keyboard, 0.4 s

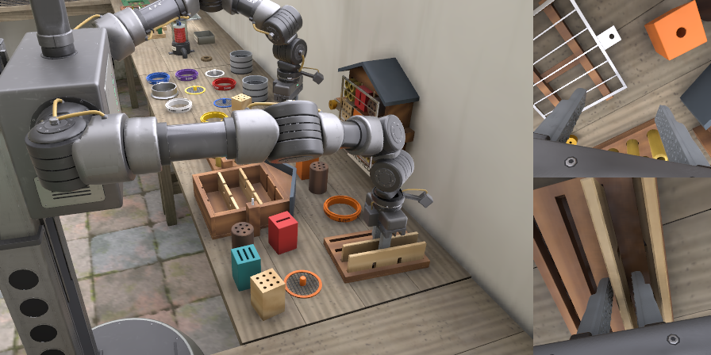R 260 743 862, 0 100 0, 25 0 -97, 22. L 63 638 1327, 0 100 0, -41 0 -91, 76. Base. Camera 1585, 0 54 84, 100 0 0

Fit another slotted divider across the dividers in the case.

R> d1 x22
